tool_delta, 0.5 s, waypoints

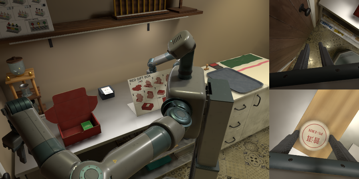R 174 986 1693, 16 97 18, 77 0 -64, 100. L -446 631 541, -24 97 9, 38 0 93, 30. Base. Camera 1871, -1 52 85, 100 3 0

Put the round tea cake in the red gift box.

R500500500500500500495 L500500500 B500500500
